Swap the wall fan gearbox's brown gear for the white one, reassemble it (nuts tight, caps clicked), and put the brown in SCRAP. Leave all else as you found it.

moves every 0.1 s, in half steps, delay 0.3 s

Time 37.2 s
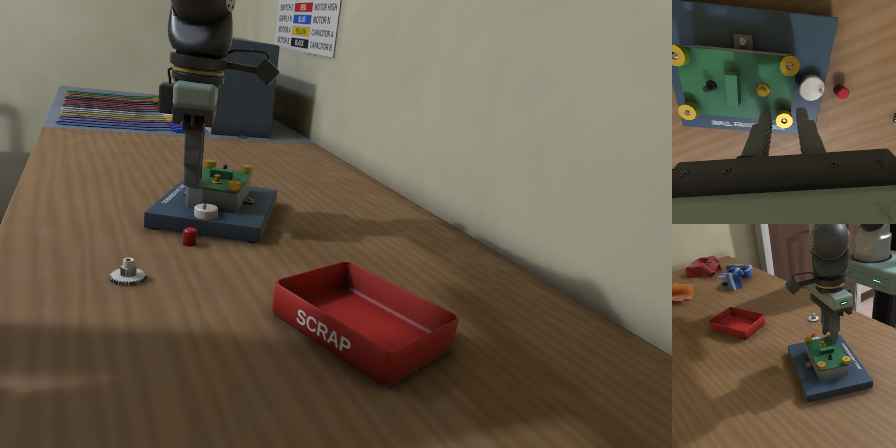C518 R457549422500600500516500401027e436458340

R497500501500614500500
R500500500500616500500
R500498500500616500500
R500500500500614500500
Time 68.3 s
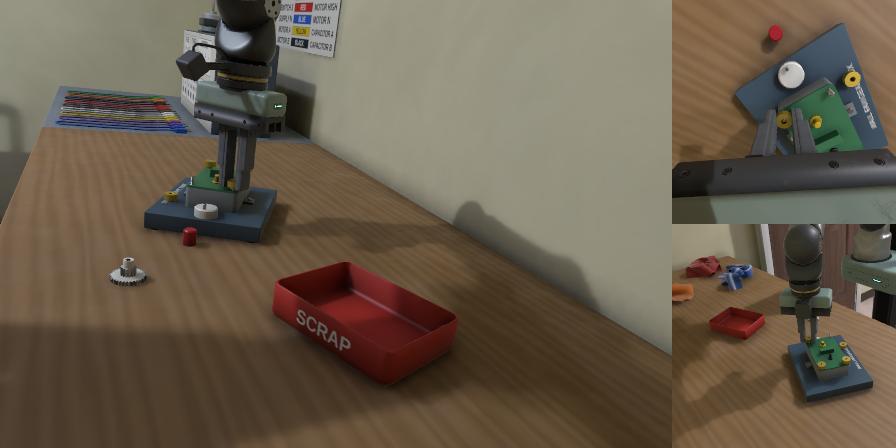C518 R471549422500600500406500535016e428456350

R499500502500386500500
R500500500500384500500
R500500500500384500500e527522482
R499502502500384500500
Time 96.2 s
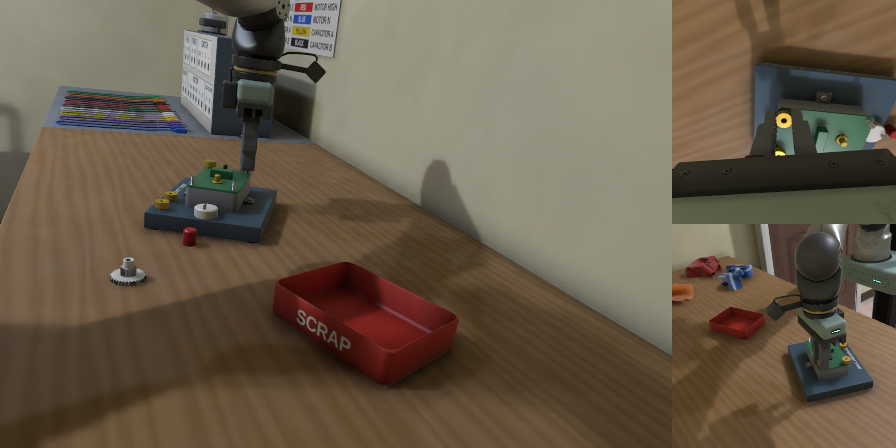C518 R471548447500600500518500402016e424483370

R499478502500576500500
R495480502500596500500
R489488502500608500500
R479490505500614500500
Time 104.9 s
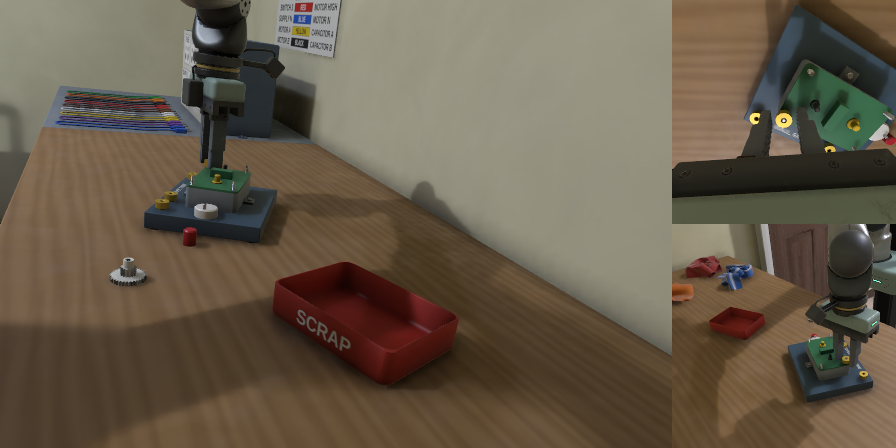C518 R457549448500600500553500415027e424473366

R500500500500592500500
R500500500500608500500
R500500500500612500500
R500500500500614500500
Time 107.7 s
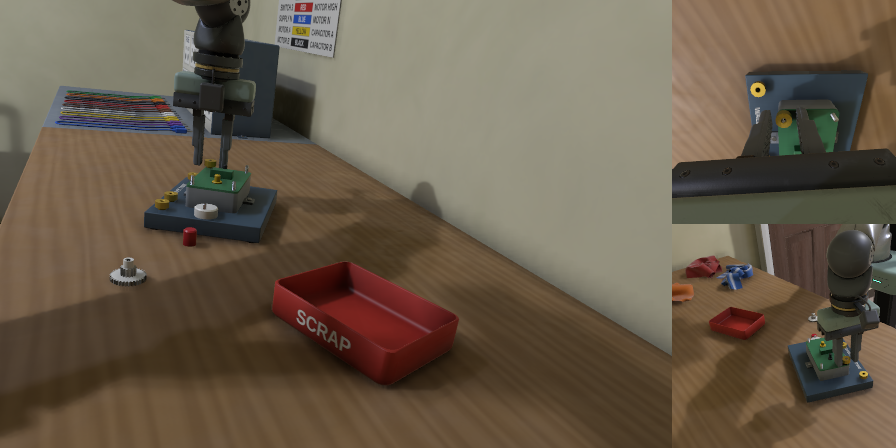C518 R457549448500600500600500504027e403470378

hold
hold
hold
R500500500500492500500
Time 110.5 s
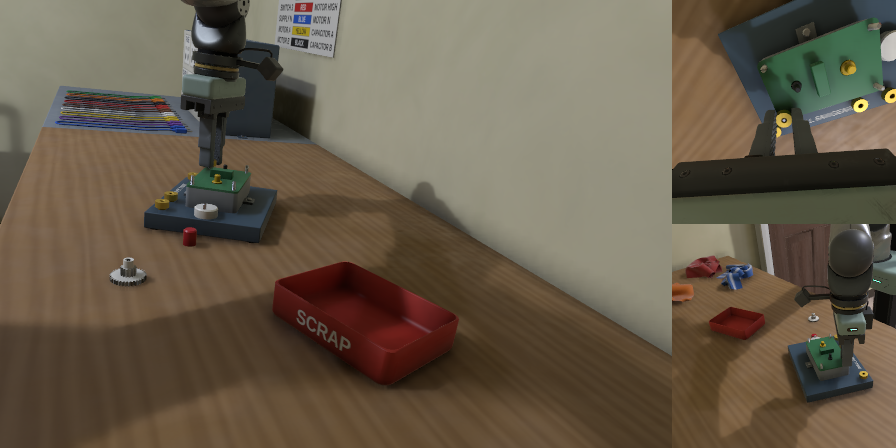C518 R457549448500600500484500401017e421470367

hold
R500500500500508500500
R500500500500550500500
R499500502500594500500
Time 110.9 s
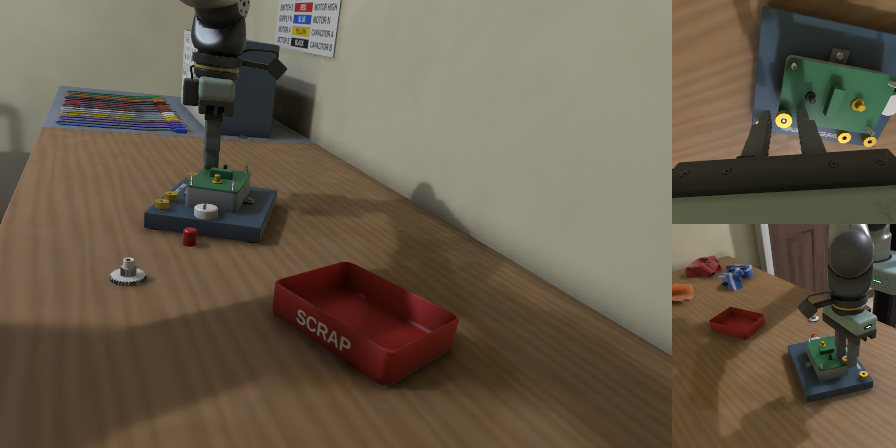C518 R457549448500600500525500403028e423471366

R499500502500614500500
R500500500500616500500
R500498500500616500500
R501498498500616500500
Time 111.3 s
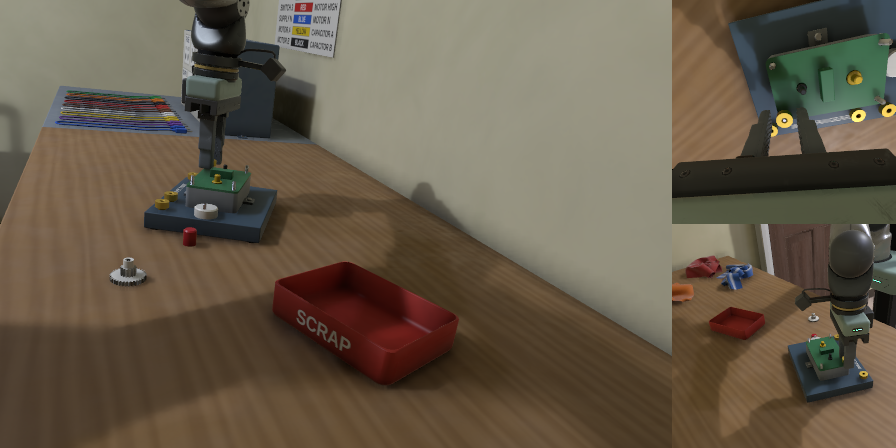C518 R457549448500600500476500403028e421471367

R500500500500616500500
R500500500500616500500
R500500500500614500500
R500500500500614500500
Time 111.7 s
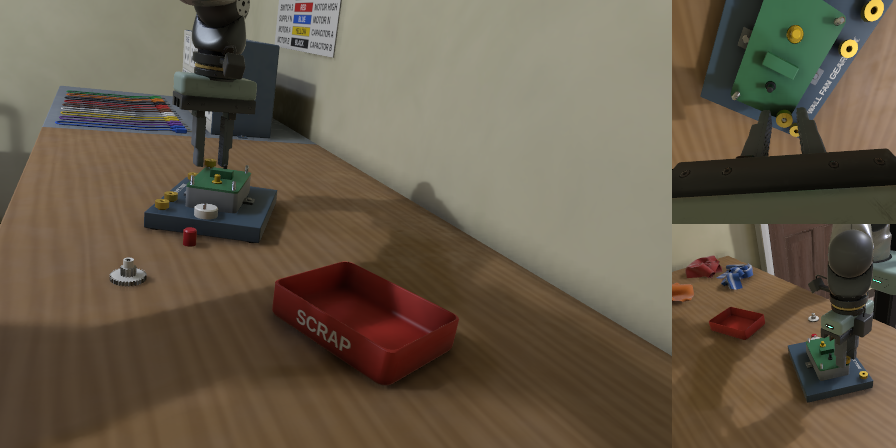C518 R457549448500600500409500458028e418469369

R500502500500616500500
R500500500500616500500
R500500500500616500500
R500500500500614500500
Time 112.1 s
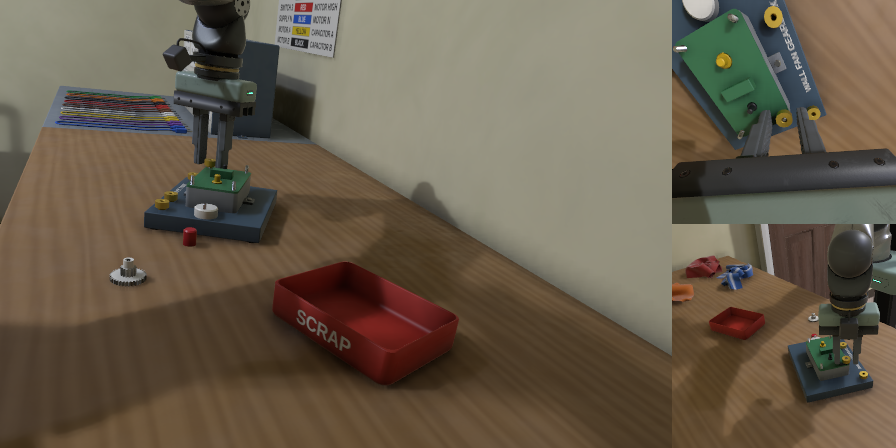C518 R457549448500600500411500545028e414469371

R500500500500614500500
R500500500500616500500
R500500500500616500500
R500500500500614500500
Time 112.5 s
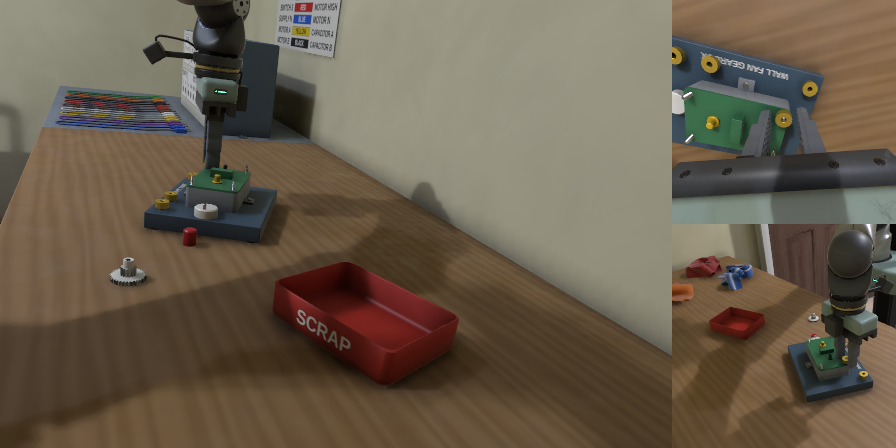C518 R457549448500600500479500598028e410468374

R500500500500616500500
R500500500500616500500
R500500500500614500500
R500500500500606500500
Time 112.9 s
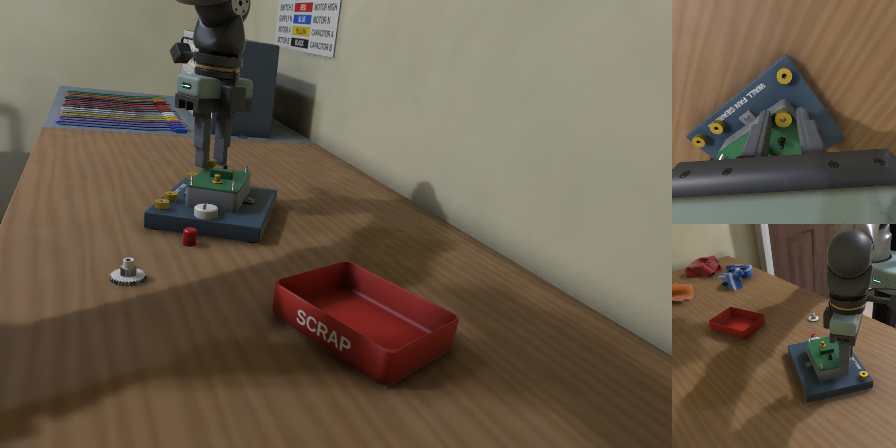C518 R457549448500600500555500584028e407469376

R500500500500566500500
R500500500500522500500
hold
hold
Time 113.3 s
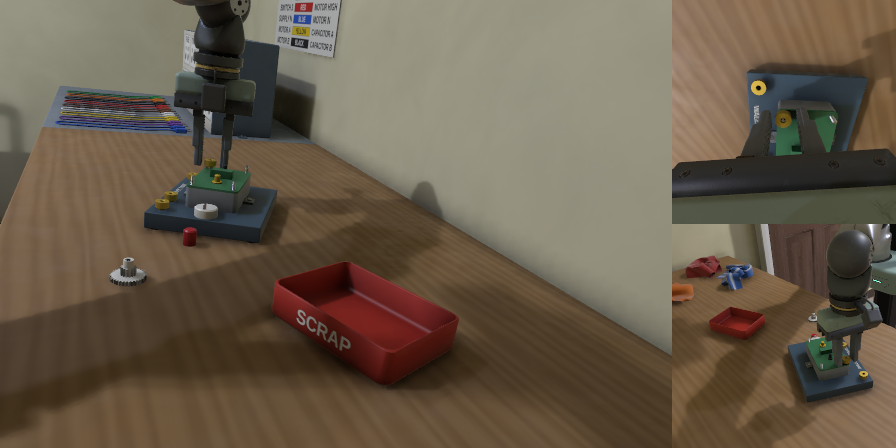C518 R457549448500600500600500507028e404470378

R500500500500500500473
hold
hold
hold
R500500500501490498500
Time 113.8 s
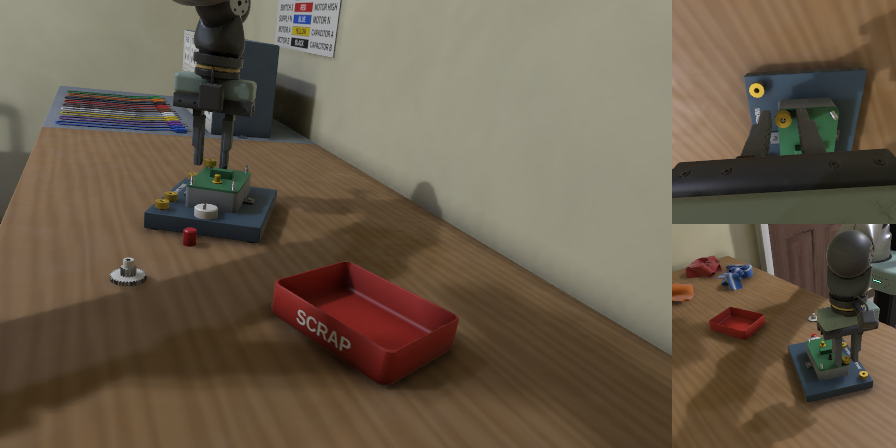C518 R457549448500600500600500502026e403470378

R500500500501450498500
R500500500500406500500
R502500501500388500500
R502500501500386500500
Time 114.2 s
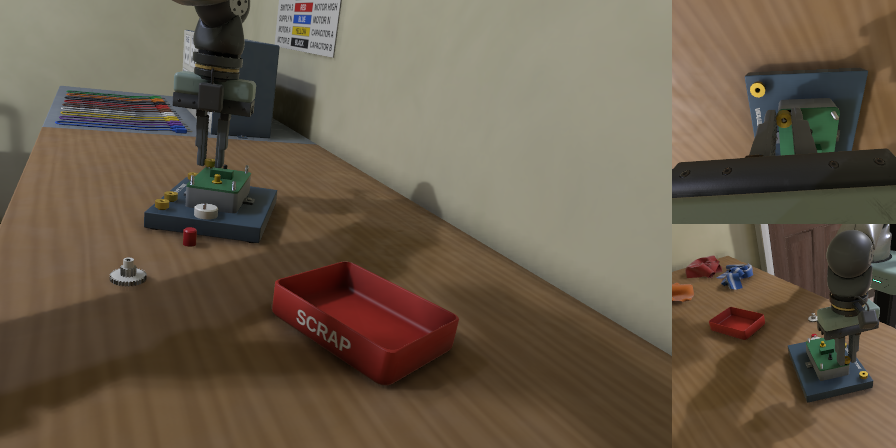C518 R457549448500600500600500505016e403470378

R502500501500384500500
R502500501500384500500
R502500501500386500500
R502500501500384500500
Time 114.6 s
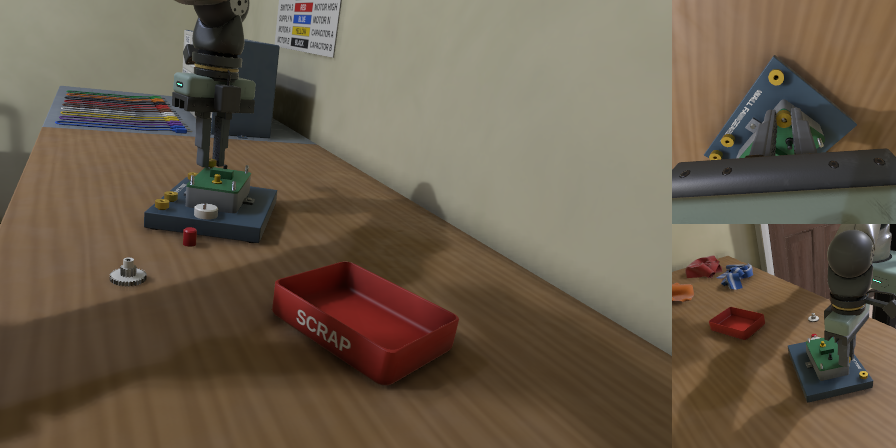C518 R457549448500600500566500575016e406469376

R502500501500384500500
R502500501500386500500
R502500501500384500500
R502500501500384500500
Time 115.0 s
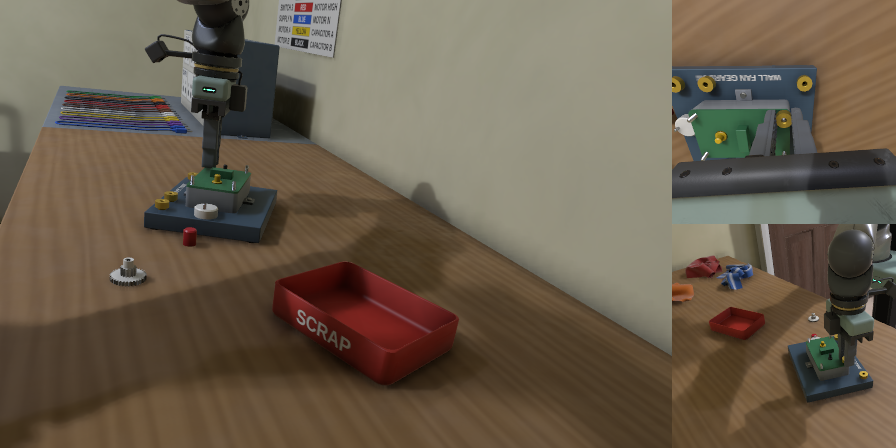C518 R457549448500600500493500600016e410468374

R502500501500386500500
R502500501500384500500
R502500501500384500500
R502500501500386500500
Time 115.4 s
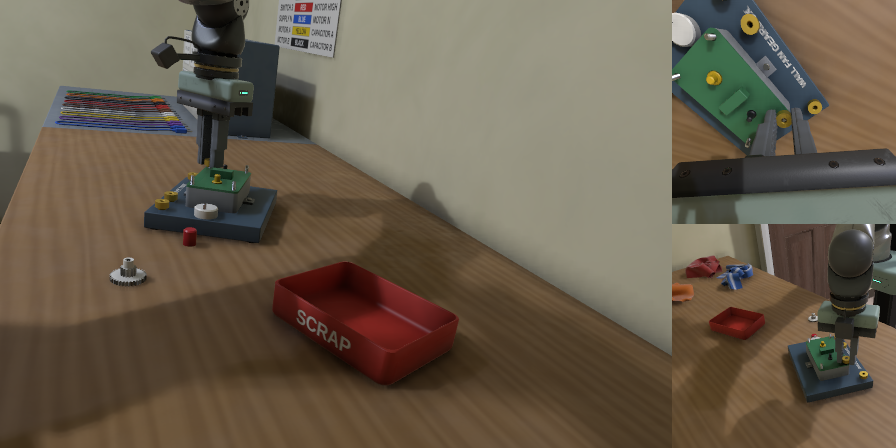C518 R457549448500600500412500547016e414468371

R502500501500386500500
R502500501500384500500
R502500501500384500500
R500500500500384500500
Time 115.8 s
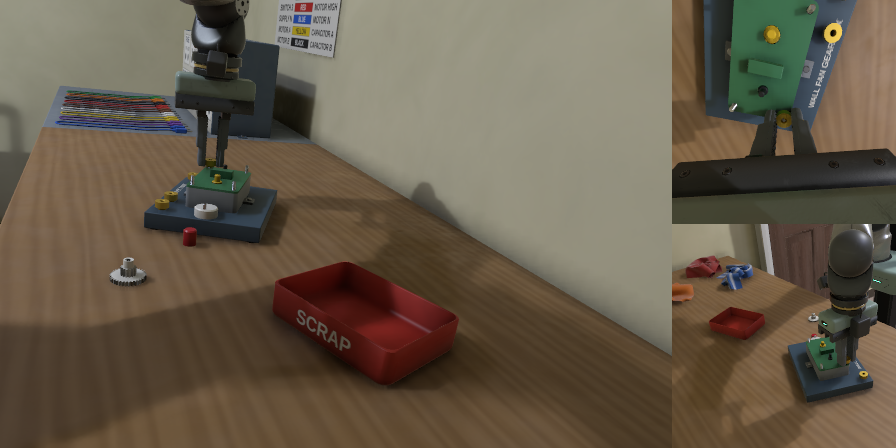C518 R457549448500600500408500461016e417469369

R500500500500384500500
R502500501500394500511
R502500501500434500500
hold
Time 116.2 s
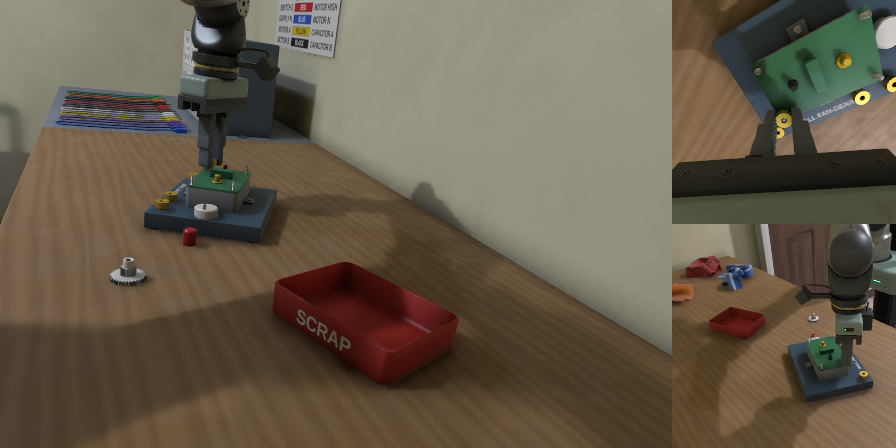C518 R457549448500600500473500404016e421470367

hold
R498502499500508500500
R498502499500550500500
R500500500500594500500
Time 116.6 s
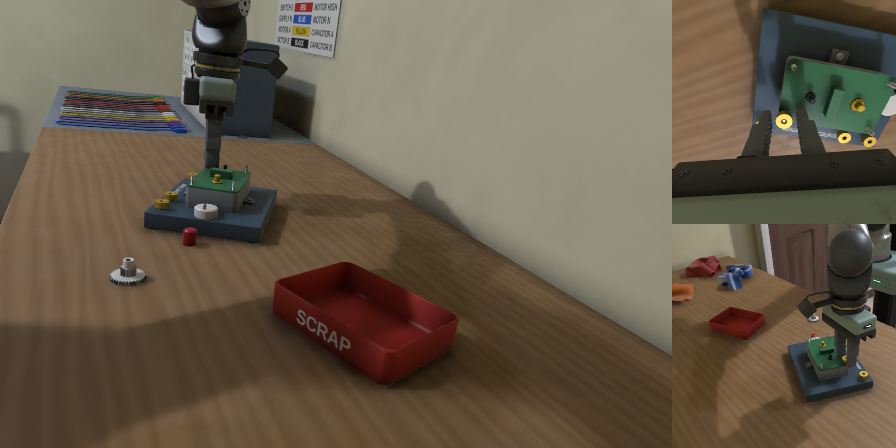C518 R457549448500600500525500403027e423471366

R500500500500612500500
R500500500500616500500
R500500500500616500500
R500498500500616500500
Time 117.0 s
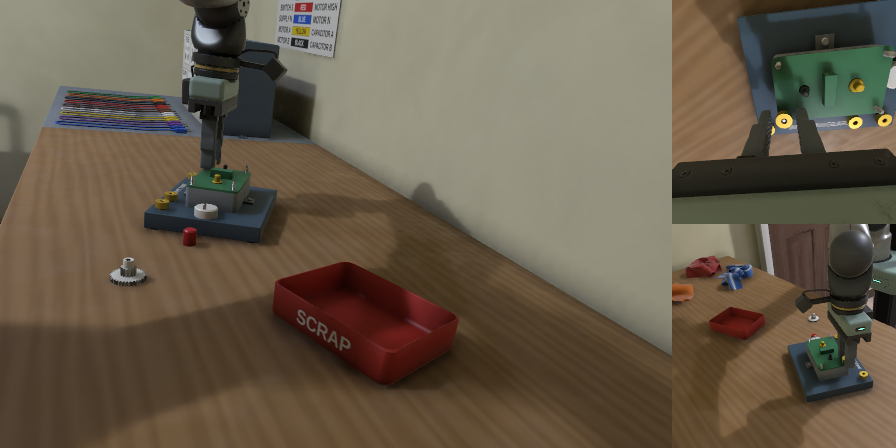C518 R457549448500600500487500401027e422470367

R500498500500614500500
R500500500500614500500e492500506
R500502500500616500500
R500500500500616500500
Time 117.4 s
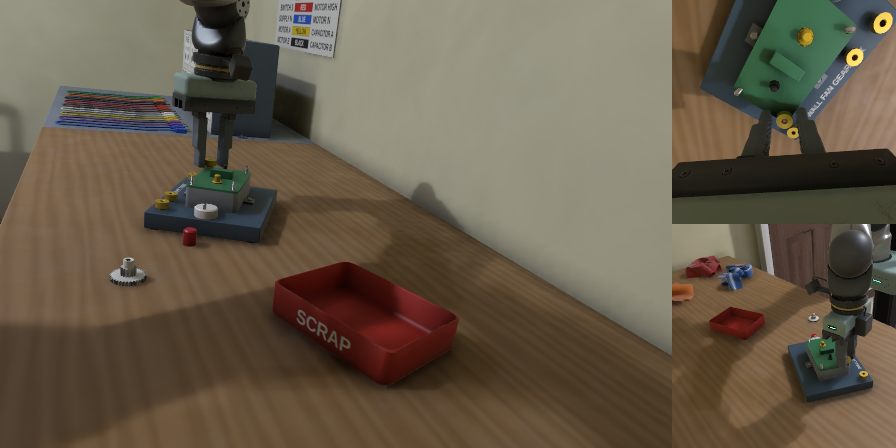C518 R457549448500600500414500449027e418469369

R499500502500616500500
R500500500500614500500
R501500498500614500500
R500500500500616500500
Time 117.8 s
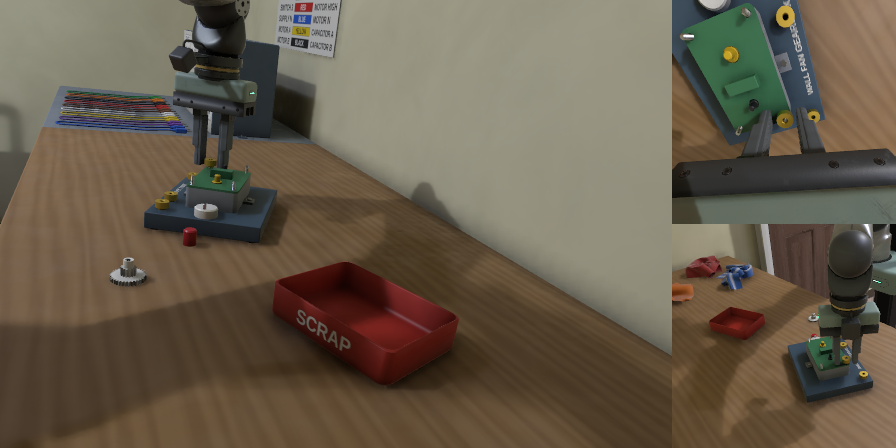C518 R457549448500600500406500535027e415469371

R500500500500616500500
R500500500500616500500
R500500500500614500500
R500500500500614500500
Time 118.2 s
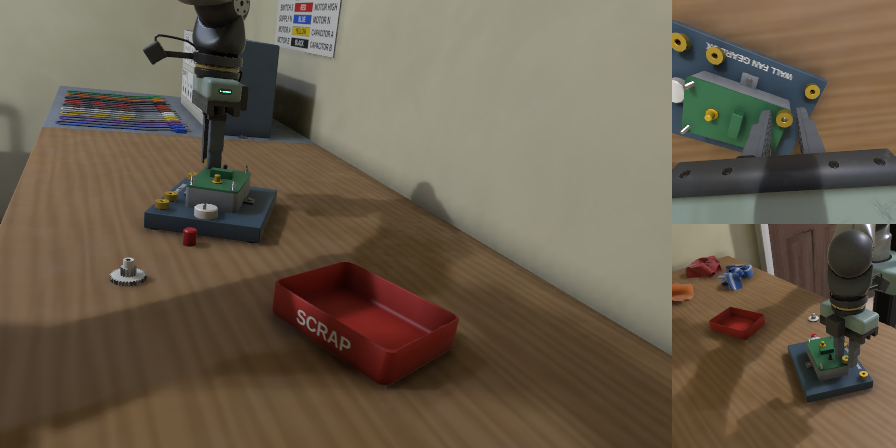C518 R457549448500600500469500595027e411469373

R500500500501616498500
R500500500501616498500
R499500502500614500500
R500500500500606500500
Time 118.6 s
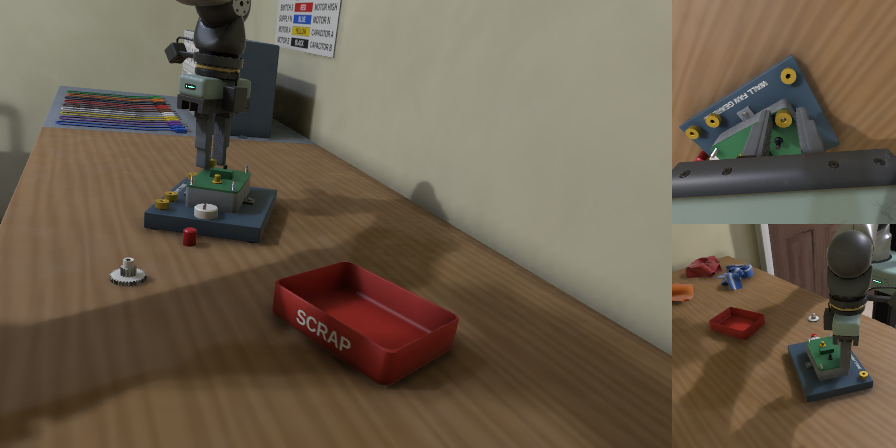C518 R457549448500600500555501584027e408469375

R500500500500566500500
hold
R500500500500502500500
hold
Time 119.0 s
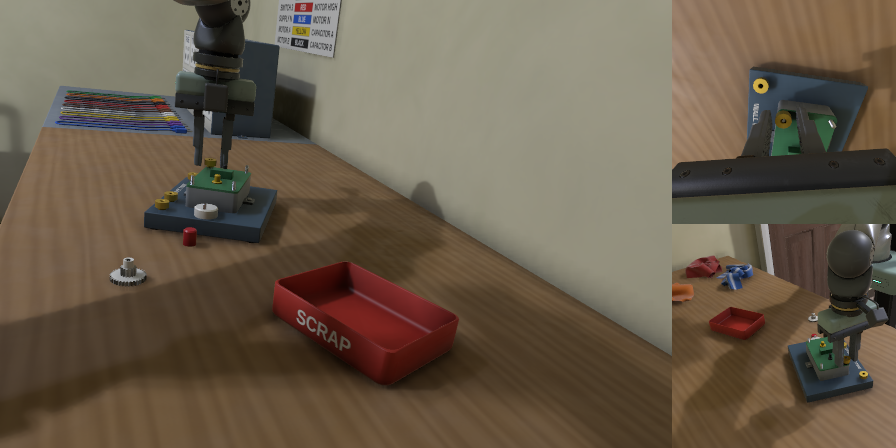C518 R457549448500600500599500512027e404470378

R500500500
hold
R500500500500500500473
R500500500
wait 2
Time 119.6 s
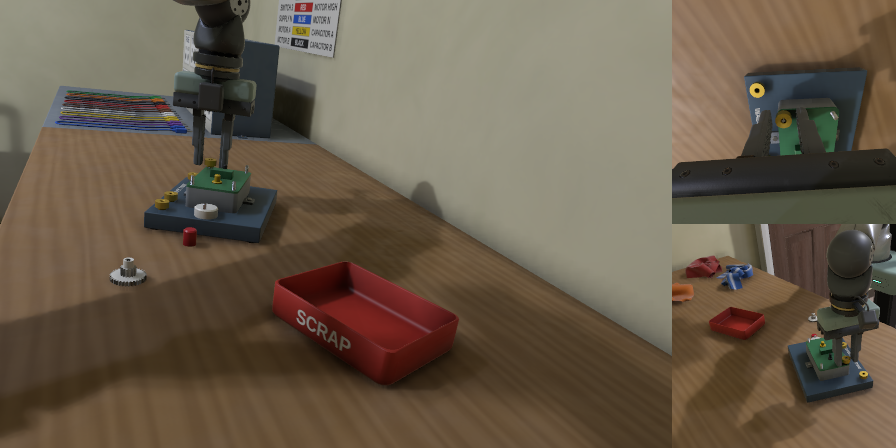C518 R457549448500600500600500503027e404470378

R500500500500474500500
R500500500500426500500
R500500500500394500500
R502500501500386500500
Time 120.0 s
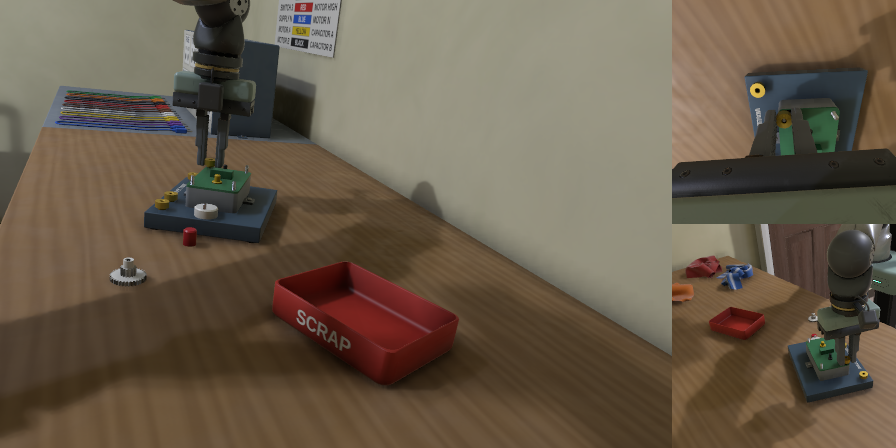C518 R457549448500600500600500503016e404470378

R502500501500386500500
R502500501500384500500
R502500501500384500500
R502500501500384500500
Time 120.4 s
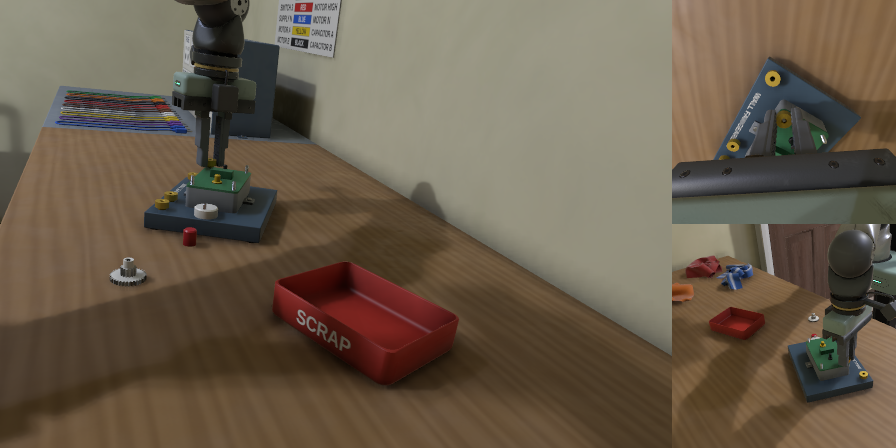C518 R457549448500600500574500568016e407469376

R502500501499384502500
R502500501499386502500
R502500501500386500500
R502500501502384501500
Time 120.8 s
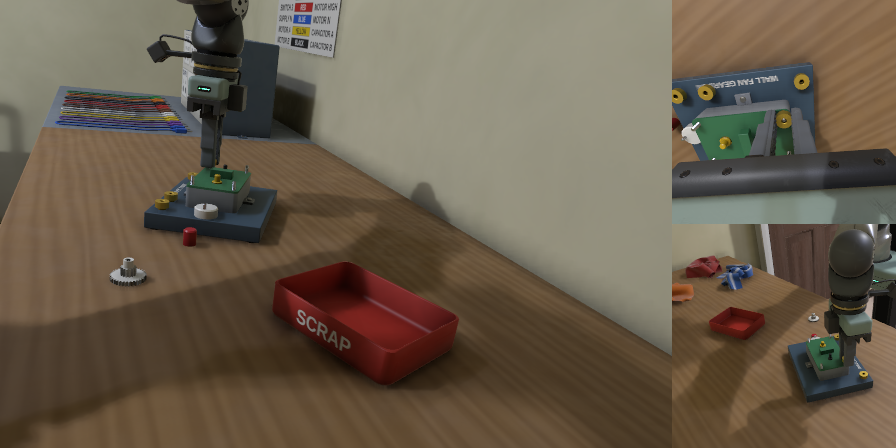C518 R457549448501600500493500600016e410468374

R502502501502384501500
R502502501500384500500
R502502501500384500500
R501502503500386500500
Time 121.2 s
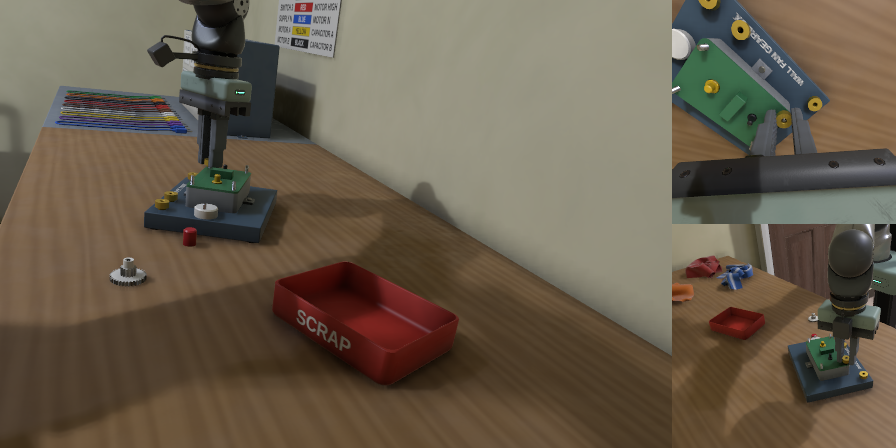C518 R457549448500600500418500557016e414469371

R502502501500386500500
R501502503502384501500
R500502500500384500500
R500502500500384500500
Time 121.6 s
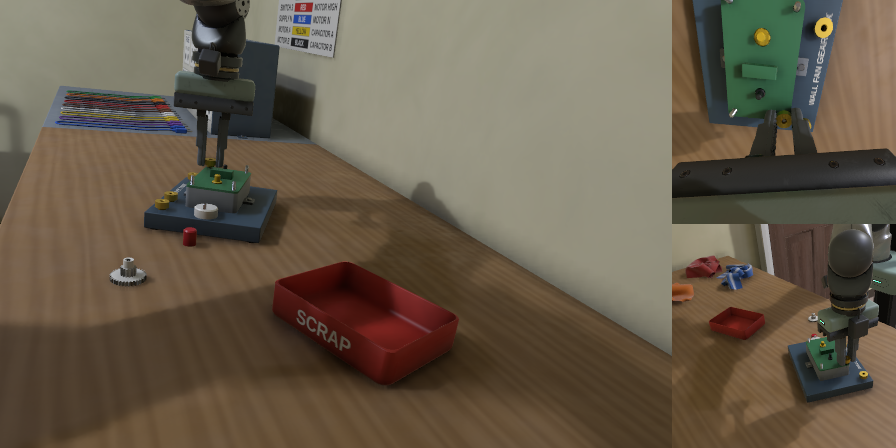C518 R457549448500600500404500471016e418470369

R500502500500384500500
R500502500500384500500
R500498500500412500500
R500494500499460502500
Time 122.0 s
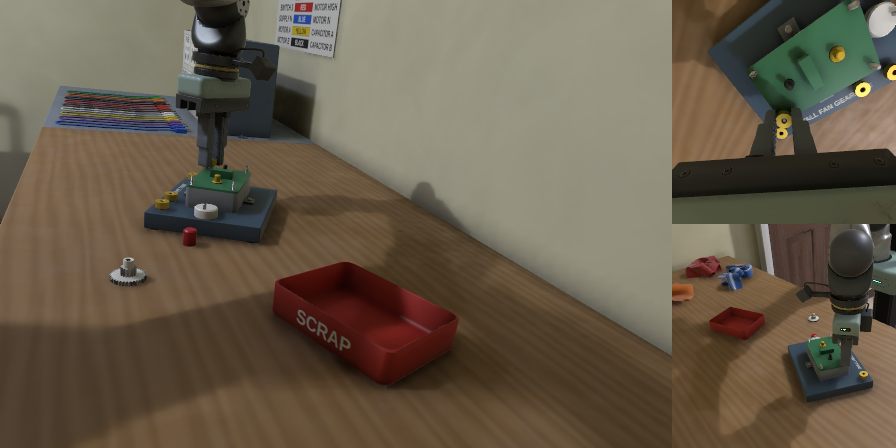C518 R457549448500600500463500407016e421471367

R500492500
R500496500500500500500
hold
hold
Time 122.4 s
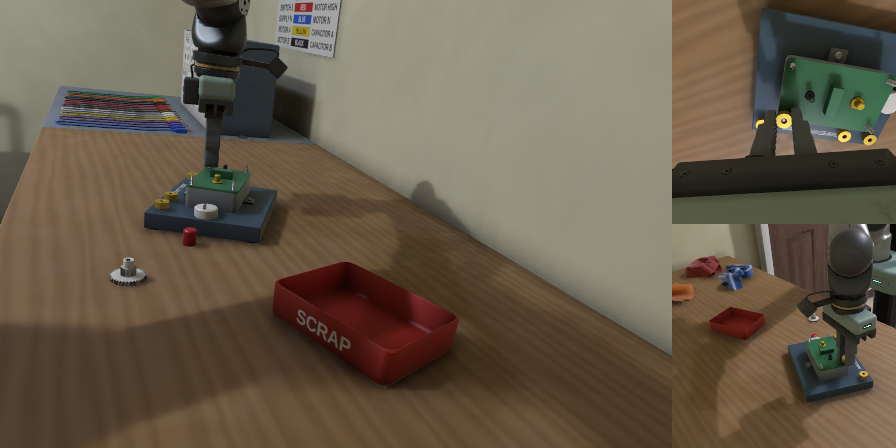C518 R457548448500600500524500403016e423472366

R500488500500540500500
R500478500500582500500
R498482499500600500500
R494492500500610500500
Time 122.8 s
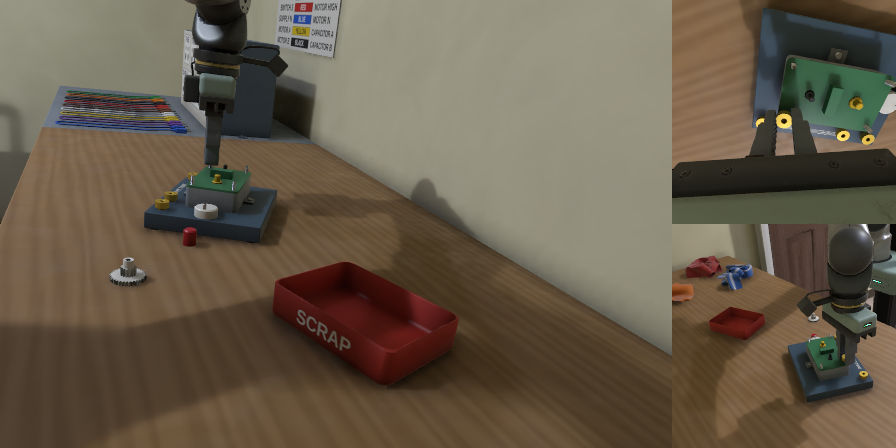C518 R457548448500600500525500403016e423472366

R492496497500614500500
R489498496500614500500
R489498494498614499500
R487498495498614499500
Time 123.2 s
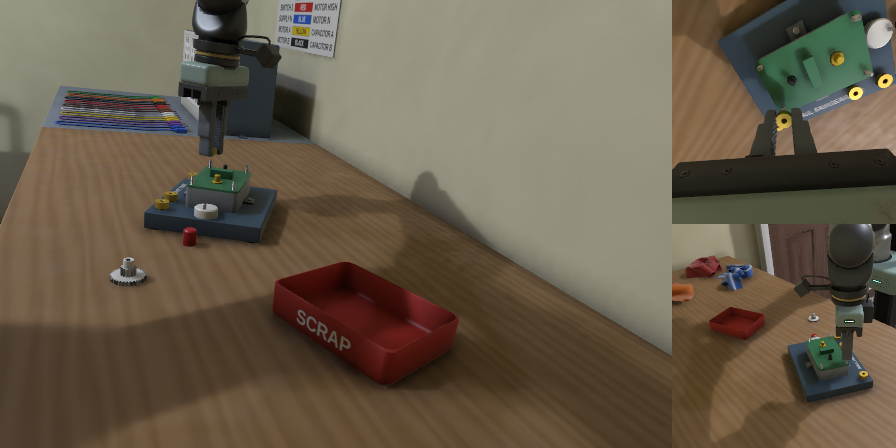C518 R457544448500600500453500412016e420468367

R487500495500616500500
R487498495500616500500
R487500494500614500500
R489502496500614500500
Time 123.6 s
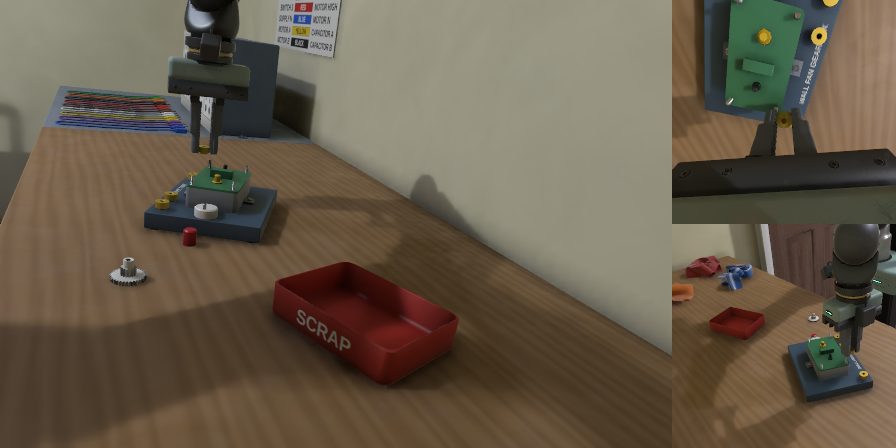C518 R454544447500600500402500481016e415464368

R489502496500614500500
R489502496500614500500
R491502495500606500500
R494506498500590500500
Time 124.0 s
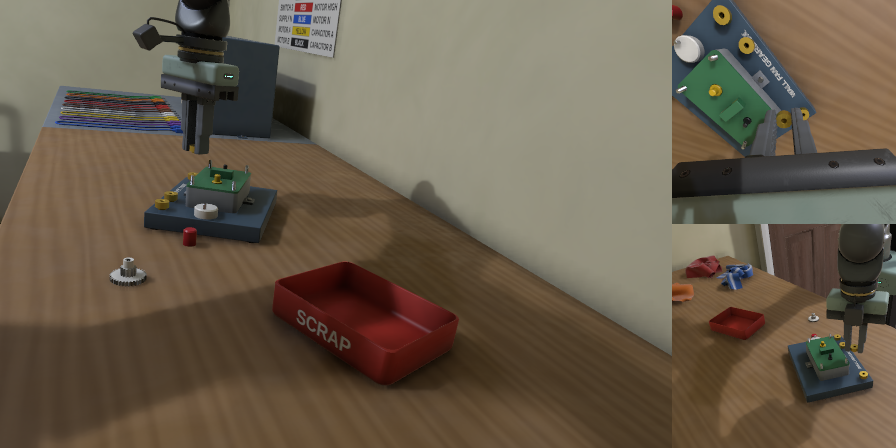C518 R451544446500600500424500565016e410461369

R496524499500552500500
R500544500500518500500
R500552500
R500548500
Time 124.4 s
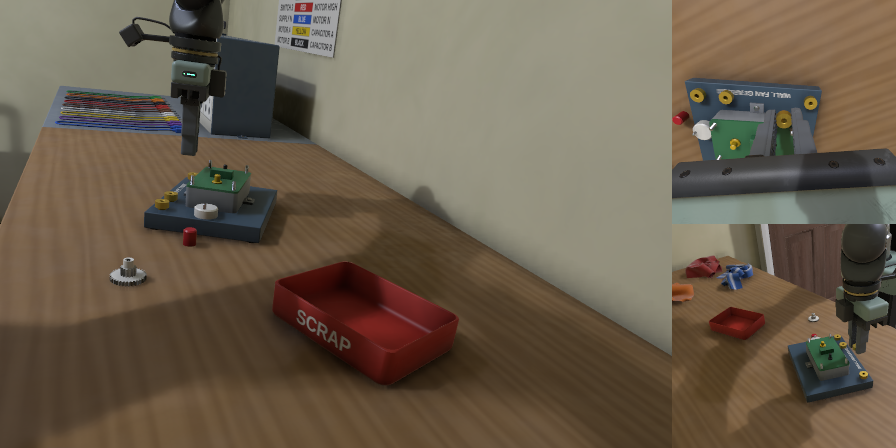C518 R449545445500600500493500600016e405459371

R500532500
R500516500
R500506500
hold
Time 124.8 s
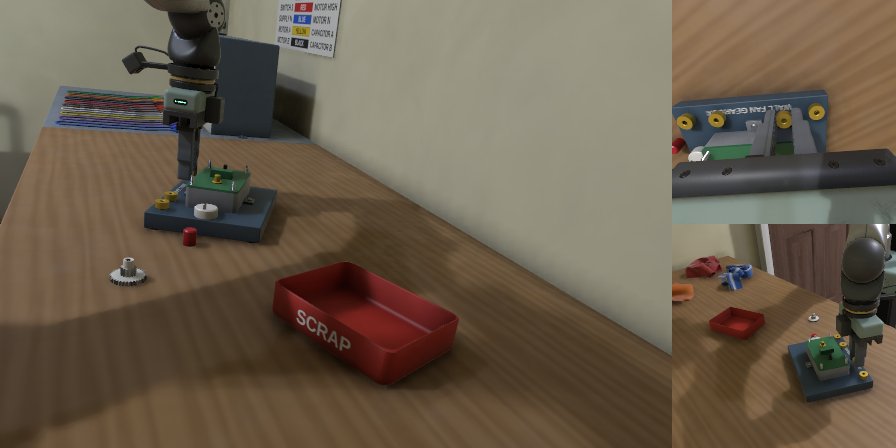C518 R449555445500600500501500600016e405463373

R500502500
hold
R500502500500500500511
hold
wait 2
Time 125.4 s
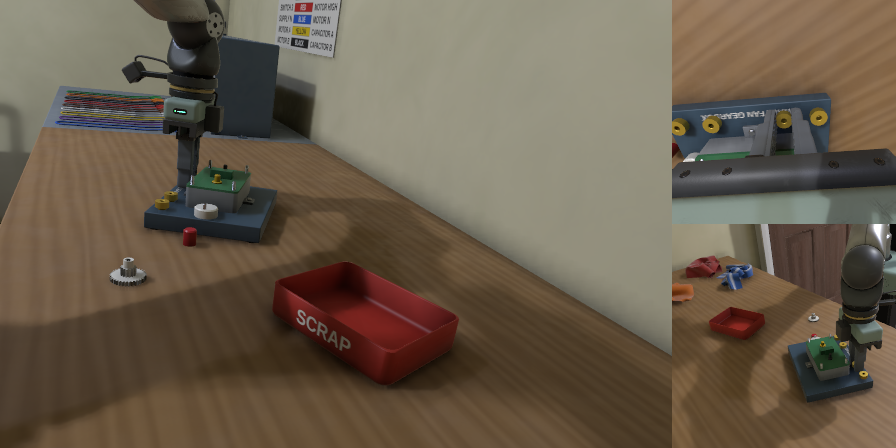C518 R449557445500600500501500600016e406464374

R500498500
R500488500
R500472500
R500446500
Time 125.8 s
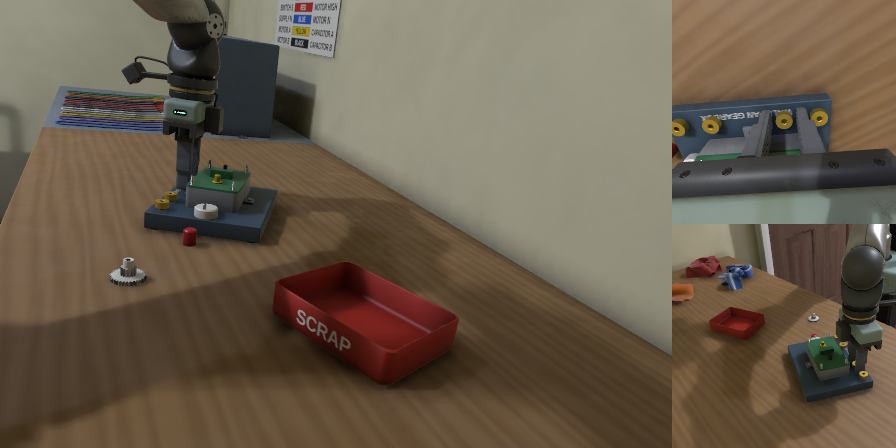C518 R449557445500600500501500600027e406464374

R501432498500506500500
R508450494500538500500
R518476491500572500517
R529490483500596500500
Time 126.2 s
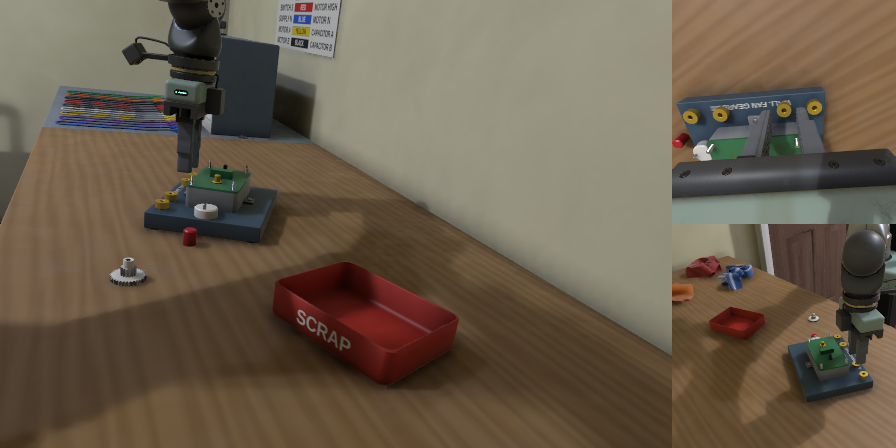C518 R449549445500600500502500600027e405461372

R543494475500610500500
R548500470500614500500
R546504471500612500500
R533506478500602500500
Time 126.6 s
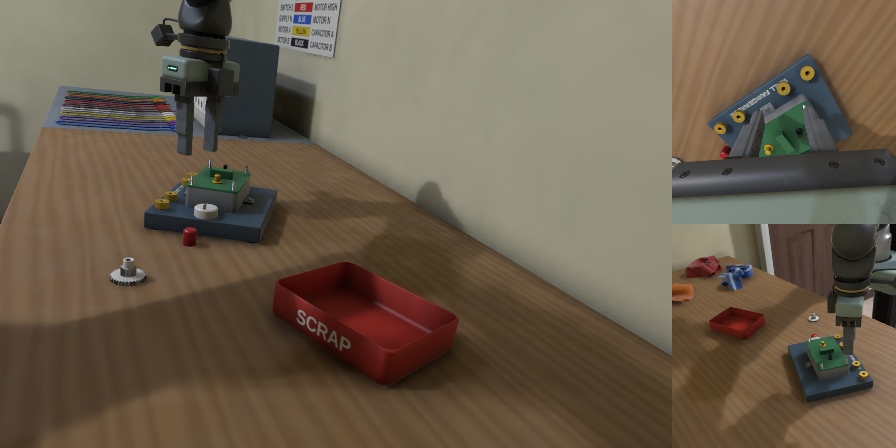C518 R454543442500600500558500582044e403459371

R522508486500586500500
R510506495500550500500
R503502499500516500500
hold
